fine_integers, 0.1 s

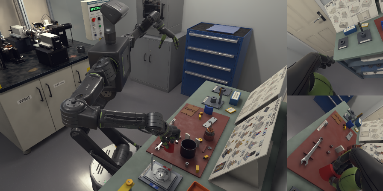R 378 -420 99, 13 -7 -99, 44 90 0, 4, tips 14 38 124, 23 56 126, 6 57 125, -10 42 56, -22 41 51. L 333 302 306, 0 0 -100, -100 0 0, 96, tips 15 12 123, 21 -106 124, 4 -106 125, -13 -107 122, -28 -104 102. Base. Camera 376 -1083 775, -13 84 -53, 99 15 -1
37816,-42028,9909,6721,29277,-536,378,1437,3812,12395,2348,5646,12551,551,5733,12494,-1032,4156,5621,-2176,4128,5107,33295,30186,30617,22217,-22188,-39,9600,1504,1201,12308,2111,-10567,12423,402,-10621,12530,-1255,-10689,12155,-2816,-10437,10222,0,0,0

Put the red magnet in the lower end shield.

37792,-42606,10834,9943,28388,-568,0,1771,6208,11393,2074,4308,12000,535,4702,11931,-1020,4344,5552,-2148,4168,5063,33264,30195,30627,22211,-22182,-47,9600,1502,1195,12310,2112,-10563,12425,402,-10616,12531,-1257,-10692,12153,-2816,-10435,10223,8,10,1
